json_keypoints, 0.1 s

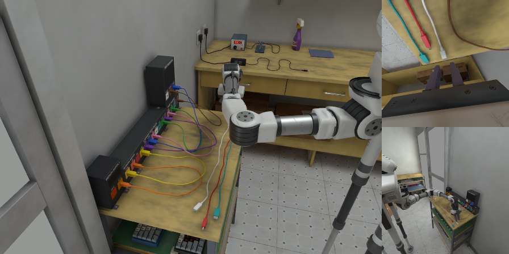R 686 -312 62, 0 -39 -92, 100 0 0, 24. Base. Camera 525 847 721, 25 -79 -56, -96 -29 -2
{"arm": {"points": [686.0, -264.9, 171.9, 664.2, -312.1, 61.6, 707.9, -312.1, 61.6]}, "base": [0.0, 0.0, 0.000]}

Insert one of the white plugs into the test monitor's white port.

{"arm": {"points": [684.8, -262.1, 150.9, 663.1, -309.4, 40.6, 706.8, -309.3, 40.6]}, "base": [0.2, 0.0, 0.000]}
